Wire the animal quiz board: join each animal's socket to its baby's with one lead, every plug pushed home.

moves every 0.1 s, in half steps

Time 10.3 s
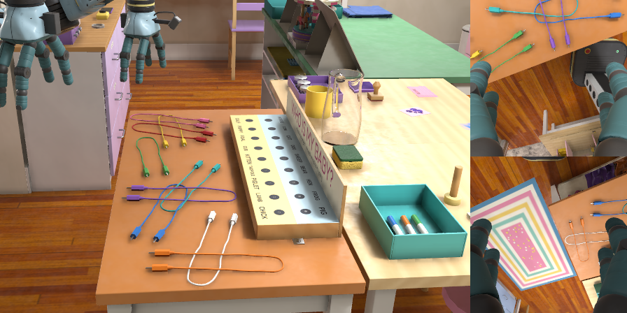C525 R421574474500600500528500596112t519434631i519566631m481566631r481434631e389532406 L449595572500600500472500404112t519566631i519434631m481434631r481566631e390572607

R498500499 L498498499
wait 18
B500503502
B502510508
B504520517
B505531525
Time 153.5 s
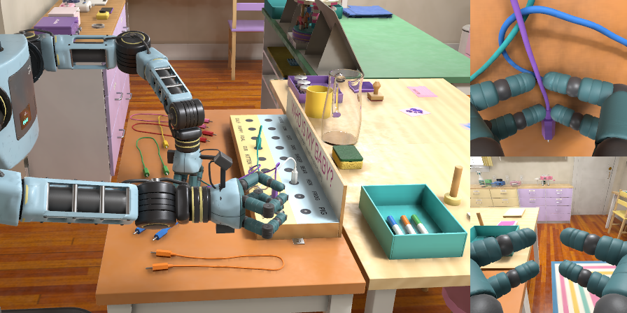C525 R526616460599500511511500401019t519482609i519518609m481518609r481483609e399599435 L474675568501600500488500401005t519502609i519481606m481490608r481510608e433600630

Lt500498498i500505499m500506497r500494497
Lt500496496i500509497m500510494r500490494
Li500509497
L498506501
L498500501
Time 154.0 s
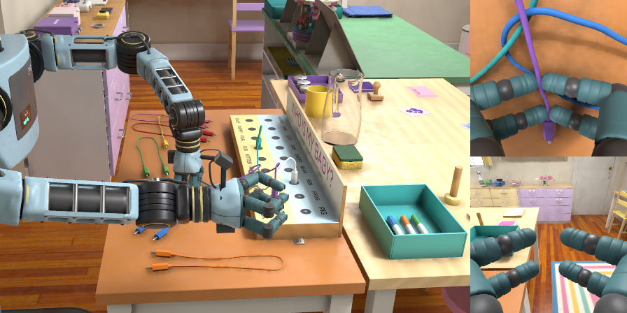C525 R526616460599500511511500401019t519482609i519518609m481518609r481483609e399599435 L474675568500600500489500401000t519501607i519484605m481492607r481508607e433601630

L498492501
L498480501m500509495r500491495
L498462501
L497448503t500498499i500503500m500507497r500494497
L497456503t500499500i500501501m500504498r500496498
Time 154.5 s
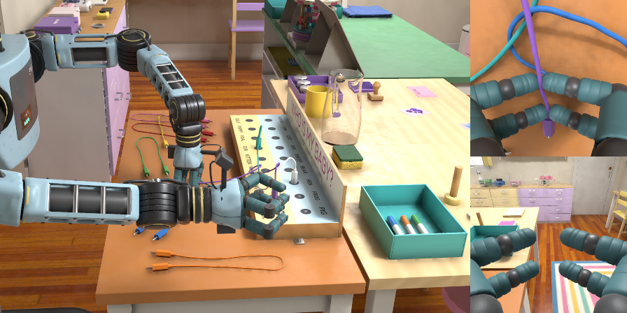C525 R526617460599500511511500401019t519482609i519518609m481518609r481483609e399599434 L474670568500600500488500401000t519501607i519485606m481491609r481508608e433598631

hold
L498490501m500505497
L498496501r500495497
hold
hold
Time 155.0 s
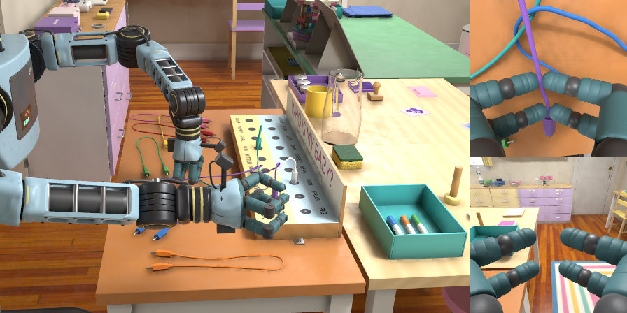C525 R526617460599500511511500401019t519482609i519518609m481518609r481483609e399599434 L474667568500600500488500401001t519502608i519485607m481491609r481508609e433597631

L499450502489506499500
L502404506476512496500
L507376511460520490500t500498498i500502499m500506496r500494497
L513380517448526483500t500497498i500503499m500507496r500493496
L523396523442528476500t500496497i500504498m500508494r500492495
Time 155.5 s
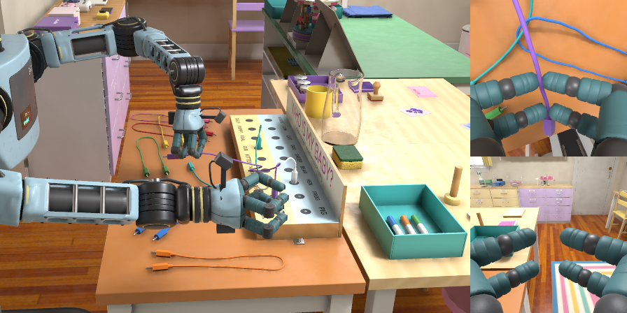C525 R526617460599500511511500401019t519482609i519518609m481518609r481483609e399599434 L475651568504598482479483404001t519502608i519485607m481491609r481508609e429593641

L532408529440526468500i500505498m500509494r500492494
L542420532440522462500t500495496i500507497m500510493r500491493
L549430537443518457500i500508496m500511492r500490493
L556440541447514450500
L561450542450510445500
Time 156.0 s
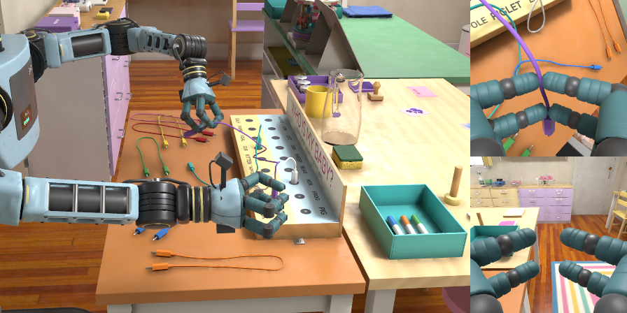C525 R526617460599500511511500401019t519482609i519518609m481518609r481483609e399599434 L486633574524577440454455423000t519501608i519485607m481492609r481508609e420598660

L566460545455504440500
L566470545458498437500
L571480547462490436500
L574488546466484435500
L579496547470476435500
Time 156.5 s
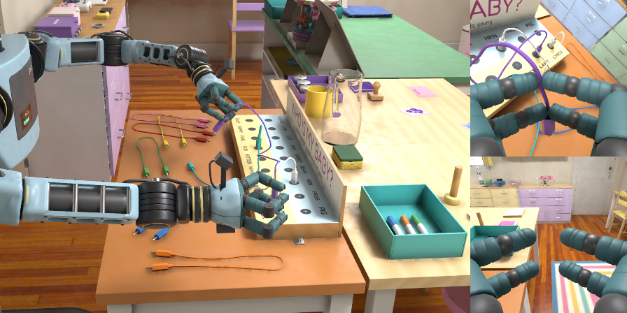C525 R526617460599500511511500401019t519482609i519518609m481518609r481483609e399599434 L501626583552541425437460434000t519501608i519485607m481492609r481507609e411609668

L583502548475470436500
L588506551482462439500i500506497m500509493r500492494e497550488
L589508547485458442500t500497498i500502499m500506496r500495496e514522482
L579506541490460453500t500498499i500501500m500505497r500496498e532468481
L566504538494462462500r500495497e538448480
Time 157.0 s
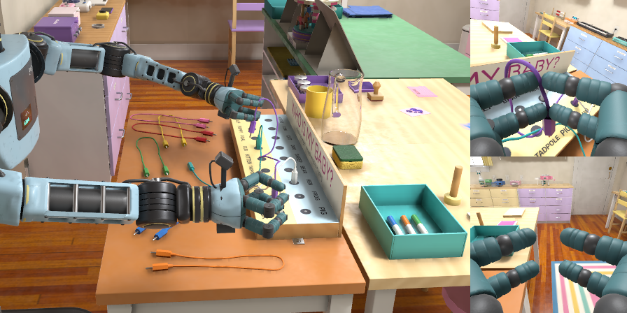C525 R526617460599500511511500401019t519482609i519518609m481518609r481483609e399599434 L518626591577509437441474424001t519501608i519484607m481491610r481508609e410616667

L560500538499464471500i500503499m500506496
L565502541503454474500t500497498i500504498m500507495r500493496
L572502539506444476500t500497497m500508494r500493495
L567506534511434480500t500496497i500505497r500492495
L555510527516428490500i500506497m500509493r500492494
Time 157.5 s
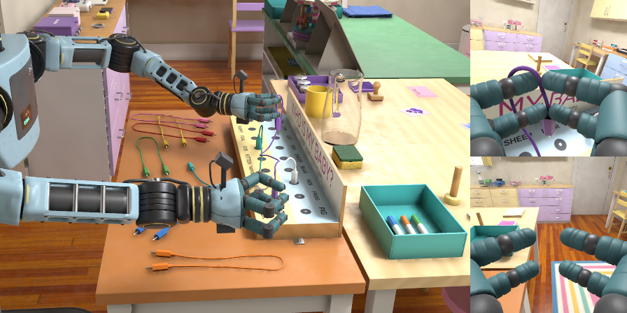C525 R526617460599500510510500401019t519482609i519518609m481518609r481483609e399599434 L533626600595492470469486406000t519501608i519484607m481491610r481508609e419609659

L536518517521426501500t500495497m500510493r500491494
L520534507523430510500t500496497i500505498m500508494r500493495
L506566500523444515500t500498498i500502499m500505496r500495497
L499594498516462514500
L497584497
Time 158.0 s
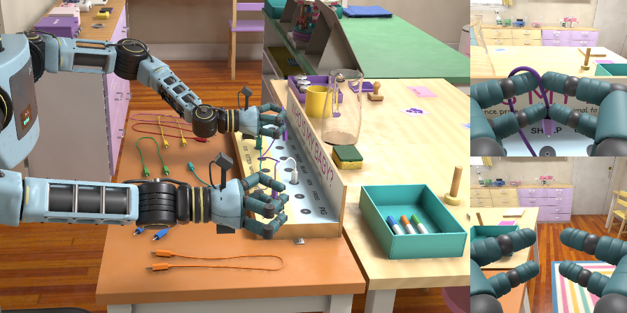C525 R526617460599500510510500401019t519482609i519518609m481518609r481483609e399599434 L537637602600499508508499400001t519501609i519484608m481491610r481508609e427610646

L498550499503490503500m500506496
hold
Lt500498499
hold
hold
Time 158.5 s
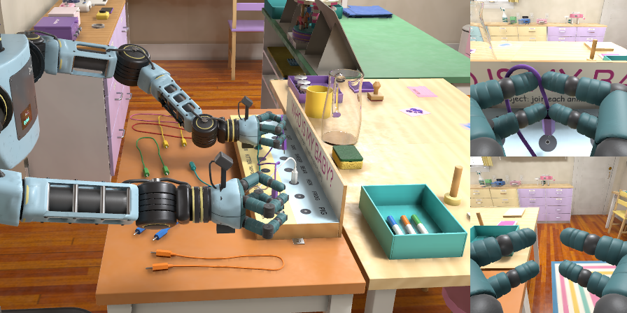C525 R526617460599500511511500401019t519482609i519518609m481518609r481483609e399599434 L537642602599500511511500401001t519501609i519484608m481491610r481508609e428613642

hold
hold
L495504503
L493510504
L493514504
L497514503
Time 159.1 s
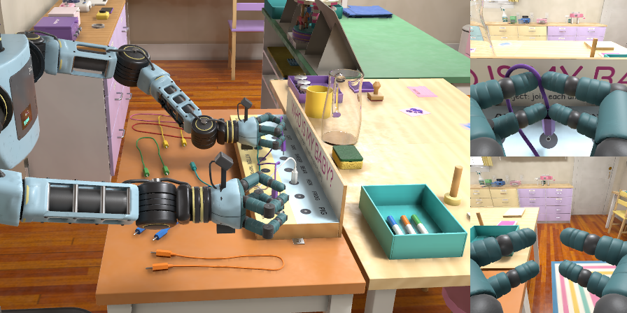C525 R526617460599500511511500401019t519482609i519518609m481518609r481483609e399599434 L537643602599500511511500401001t519501609i519484608m481491610r481508609e428613642

L499512502
L501512504
L503510503
L502510501
L502510501
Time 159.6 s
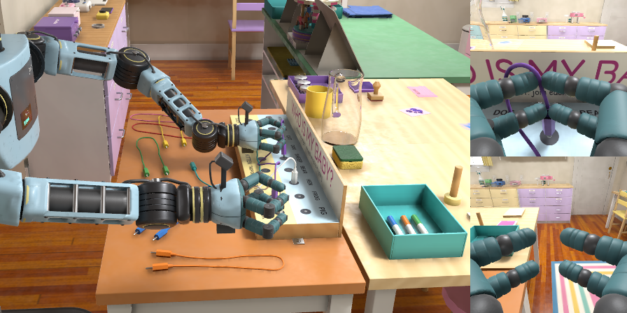C525 R526617460599500511511500401019t519482609i519518609m481518609r481483609e399599434 L537645603599500511511500401001t519501609i519484608m481491610r481508609e428615641

L502510499
L500512500
L500514500
L500516500500500500500
L498518501
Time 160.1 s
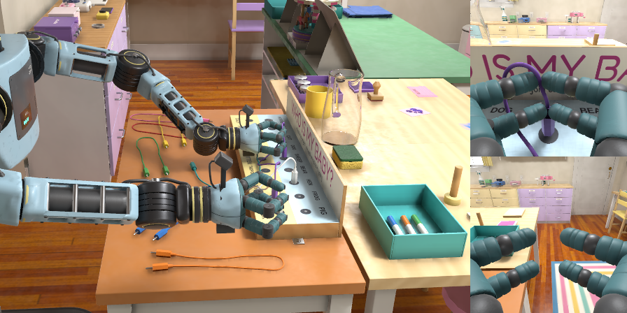C525 R526617460599500511511500401019t519482609i519518609m481518609r481483609e399599434 L538648602599499511511500401001t519501609i519484608m481491610r481508609e428616640

L498522501
L499524502
L499522502m500505497
L499522502
Lt500497498i500504499
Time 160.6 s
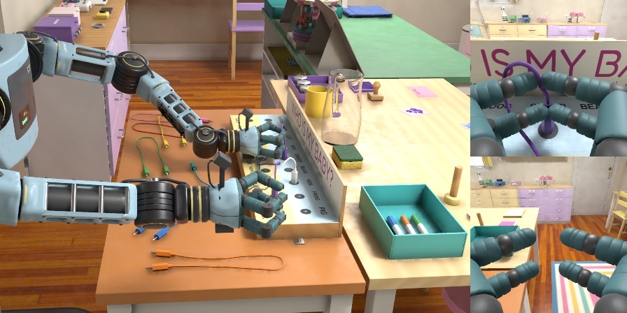C525 R526616460599500511511500401019t519482609i519518609m481518609r481483609e399599435 L538649602599499511511500401001t519501609i519484608m481492609r481507609e428617638

Li500504498m500506496r500495496
L501522502i500505498m500507496r500494496
Lt500496497i500506497m500507495r500493495
Lm500508495
Lt500496496i500507496m500509494r500492494
L501516502t500495496r500491494
L501504502i500508496m500510493r500491493
L501498502t500497497i500507497m500508494r500492494
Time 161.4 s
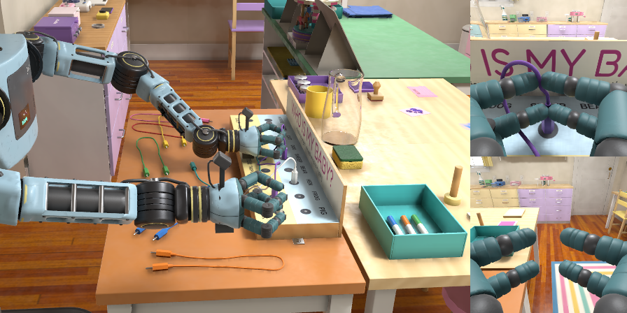C525 R526616460599500511511500401019t519482609i519518609m481518609r481483609e400599435 L538649602599500511511500401000t519501608i519485607m481492609r481507609e429617639

Lt500505499i500504499m500501497r500500497
Lt500514500i500499501m500493499r500508499
Lt500516501i500497502m500490501r500511501
Lt500514501m500489501r500511501
Lt500506500m500491501r500507501
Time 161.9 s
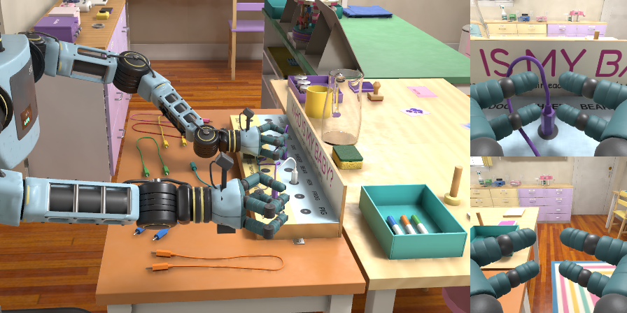C525 R526617460599500511511500401019t519482609i519518609m481518609r481483609e399599435 L538649602599500511511500401016t519516609i519483609m481485609r481516609e428617639

Lm500494500r500502500
Lm500496500
Lm500498500
hold
Lm500501500
Lm500502500
hold
Lm500503500
R497498503500498500500 L496498501
R495496505502488506500 L488494501m500502500
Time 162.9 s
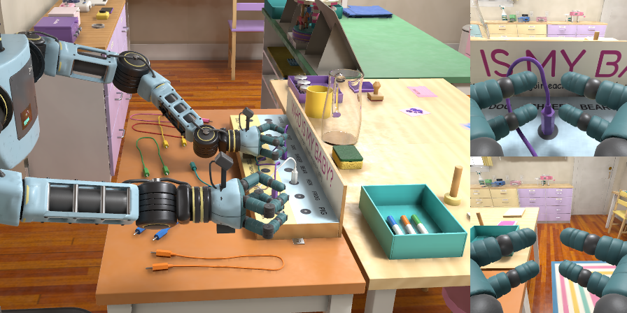C525 R526617460599500511511500401019t519482609i519518609m481518609r481483609e399599434 L538649602599500511511500401019t519518609i519482609m481482609r481518609e428617639

R491496506503480512500 L482492501
R484496510503476518500 L480488501m500501500
R478496518501478518500 L482484501
R474496526498480517500 L484482500
R471494531500480516500e485498498 L485480500
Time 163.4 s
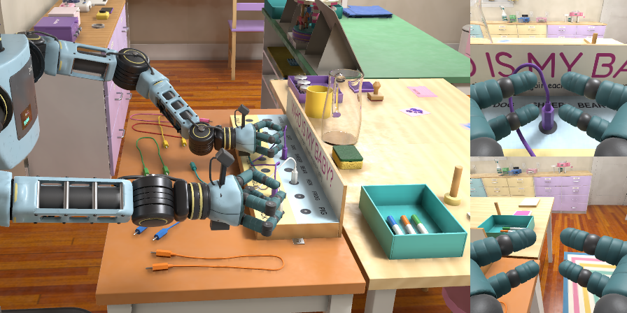C525 R524617463596510525525504403019t519482609i519518609m481518609r481483609e396599434 L535647602599500511511500401019t519518609i519482609m481483609r481518609e428615642

R471494531500480516500e487498497 L485480500
R461494539497480521500 L487464499498502501500
R438496562494474533500e476514494 L490428501492510502500
R413494585489468544500e474518495 L493396506485518504500m500499500e482440550
R396492600485464552500 L493386512473532507500
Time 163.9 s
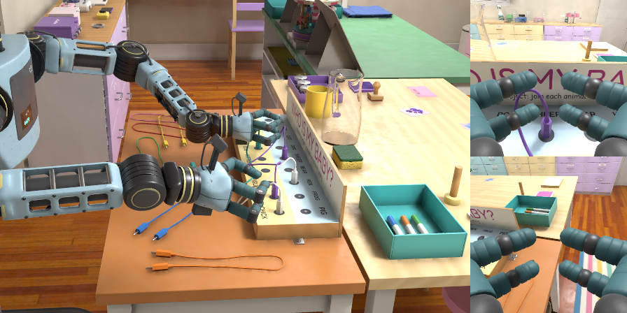C525 R514617473588527540539508408019t519482609i519518609m481518609r481483609e391601432 L533637602600501507507497400019t519518609i519482609m481483609r481518609e426610648

R388490606479462555500 L487396520465544509500
R385492611476460556500 L477416531460552515500
R383494614474460557500 L466430542459556517500
R382494616469460556500 L451446558461556523500
R382494616467460554500e552436517 L437458573465556526500
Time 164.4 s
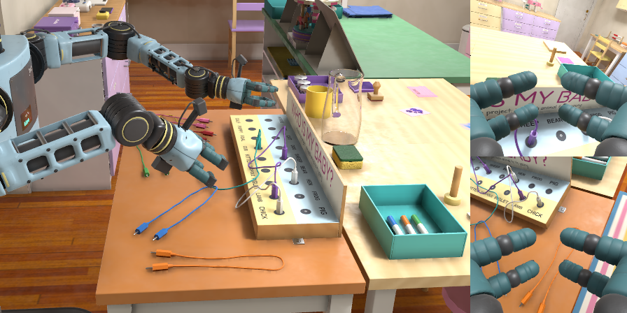C525 R491616495558563551558513419019t519482609i519518609m481518609r481483609e392599433 L529620607596509473476471407019t519518609i519482609m481482609r481518609e414600666

R381496614463460549500e561422525 L424472587470556529500
R381500614460460546500 L416482595475554531500
R383510612456460543500 L409492603483552536500
R388522606453460540500 L404496606490548540500
R401538595449460534500 L399498612499544544500
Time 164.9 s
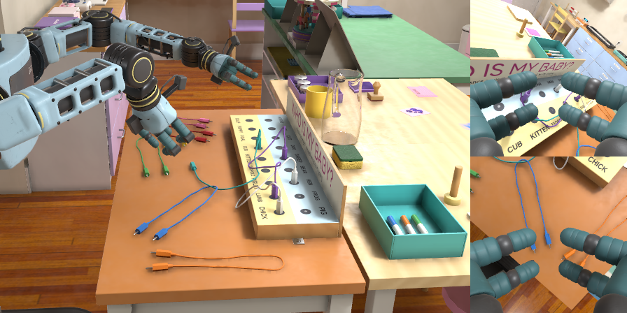C525 R468618517522589539573512433019t519482609i519518609m481518609r481483609e405582439 L512616625576521438455449427019t519518609i519482609m481482609r481518609e397595678

R416554580446458529500e583412588 L396498615509540549500
R436574563444458521500 L393498618520532553500
R454594545446462516500 L391498618529524554500
R474620526459472509500 L389498619538514556500e464462505
R485626512474482505500 L390496614544506557500e468468504
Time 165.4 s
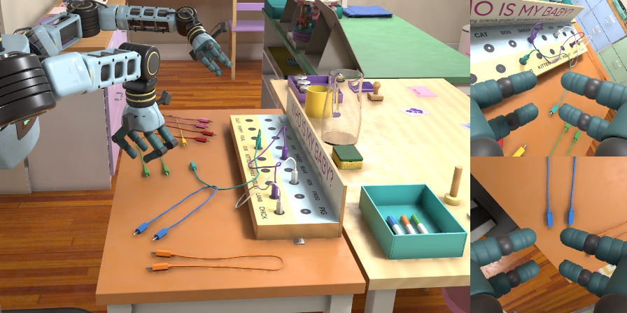C525 R455634529501600505587502452019t519482609i519518609m481518609r481483609e422569457 L490616648550550429458443430019t519518609i519482609m481482609r481518609e386589682

R492594502 L394496609550494555500e466478505
R495550497 L400496599553486552500
L412496588554476548500
L423496576555468543500
L438496562553462538500
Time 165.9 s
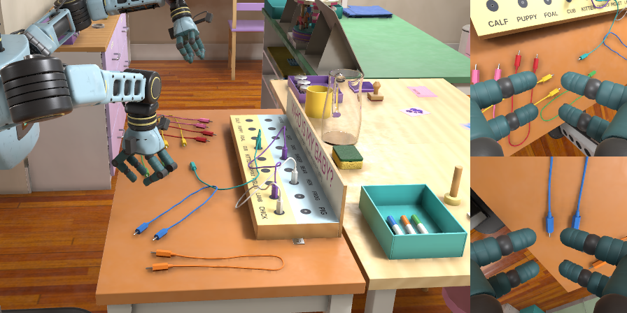C525 R454646529500600500589500455019t519482609i519518609m481518609r481483609e426571460 L471616668532584457483460410019t519518609i519482609m481482609r481518609e379586683

R499500498500500500500 L451496548552456534500
L464496535549452530500
L475496521546450527500
L485498512539454523500
R498498499 L491498505531462517500
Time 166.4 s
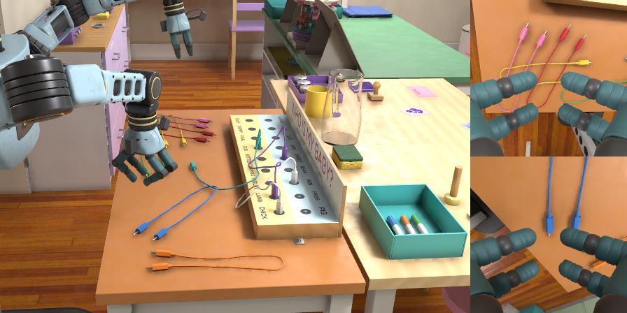C525 R454646529500600500589500455019t519482609i519518609m481518609r481483609e426571461 L463616676521598495519491402019t519518609i519482609m481482609r481518609e378583683

L496498501519476509500
hold
hold
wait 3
R499500498
R498502494 L498498494
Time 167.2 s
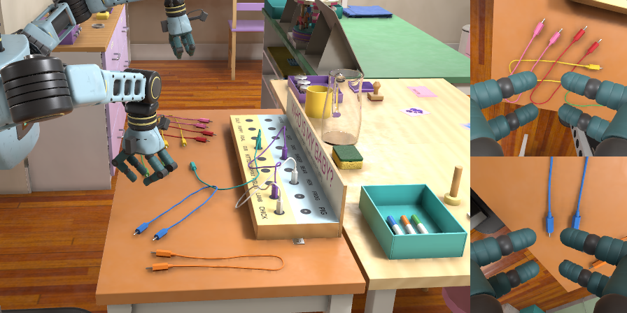C525 R454646529500600500589500455019t519482609i519518609m481518609r481483609e426571461 L463616676516599505529500404019t519518609i519482609m481482609r481518609e380581682

hold
R498502494
hold
R499500498
hold
hold
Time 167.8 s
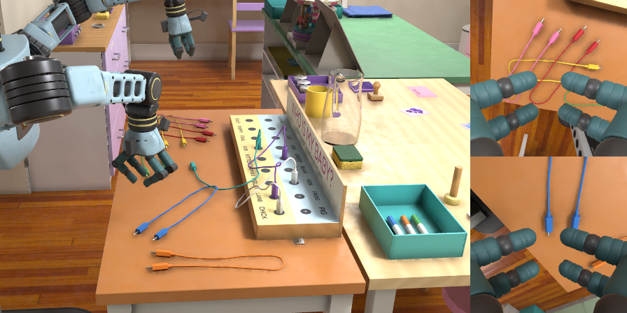C525 R454646528500600500589500455019t519482609i519518609m481518609r481483609e426571460 L463616676516599505529500404019t519518609i519482609m481482609r481518609e380581682

R502532506
R506564513
R507592517e538522535
R507600517500498500500e540532535
R506602513e538546527
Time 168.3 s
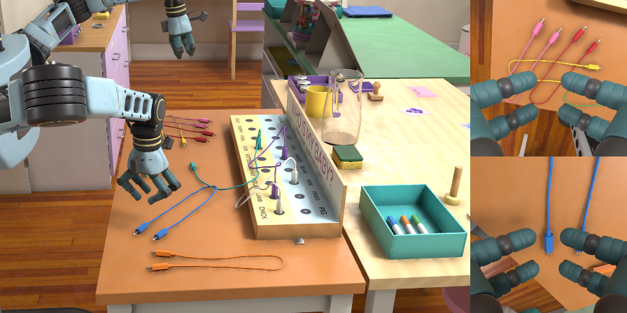C525 R456660531499600499589501455019t519482609i519518609m481518609r481483609e431574465 L463616676516599505529500404019t519518609i519482609m481482609r481518609e380580682

R503598512e537560521
R502582506e527550516
R501562502
R500540500
R499526498501500498500
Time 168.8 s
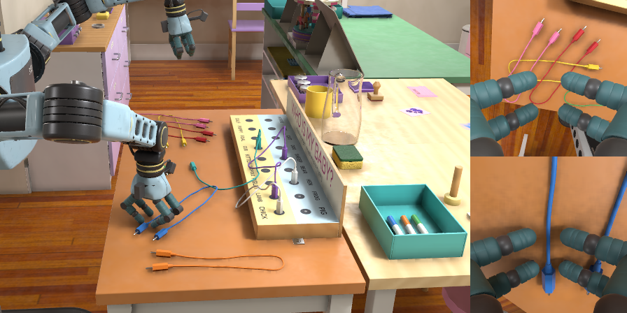C525 R456674533499600499590500456019t519482609i519518609m481518609r481483609e436583468 L463617676516599505529500404019t519518609i519482609m481482609r481518609e380581682

R498514499
Rt500504501i500496501m500496501r500504501
Rm500496501r500504501
Rt500504501i500496501m500496501r500504501
Rt500504501i500496501m500496501r500504501
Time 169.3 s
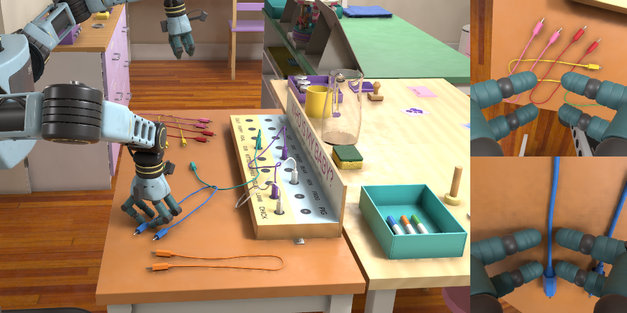C525 R456675533500600500590500456011t519486608i519514608m481514608r481487608e437584468 L463616676517598505529500404019t519518609i519482609m481482609r481518609e380581681

Rt500504501i500496501m500496501r500504501
Rt500504501i500496501m500496501r500504501
Rt500504501i500496501m500496501r500504501
Rt500504501i500496501m500501501r500499501
Rt500504501i500496501
